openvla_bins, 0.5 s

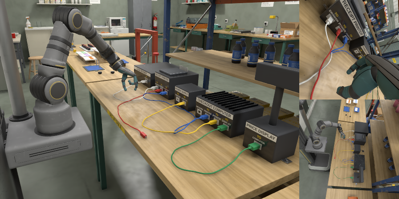R -97 -55 1182, 5 100 4, 100 -5 -1, 22, tips 13 15 105, 13 64 105, 5 37 62. Base. Camera 444, 0 -94 -35

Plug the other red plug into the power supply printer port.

98 146 108 61 80 93 72 128 128 128 128 128 128 128 128 128 128 128 128
